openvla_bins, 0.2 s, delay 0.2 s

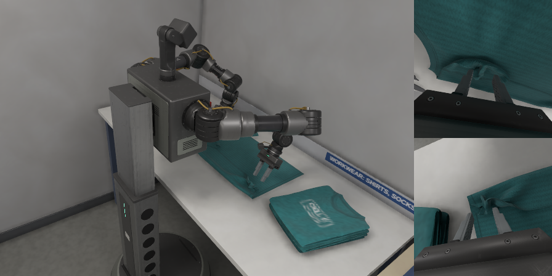R 245 178 1562, -47 86 18, -53 -44 72, 43. L 51 -59 1916, -38 88 28, 64 47 -61, 44. Base. Camera 1046, 6 -84 -53

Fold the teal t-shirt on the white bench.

124 124 124 121 154 129 90 123 124 123 141 108 116 91 128 128 128
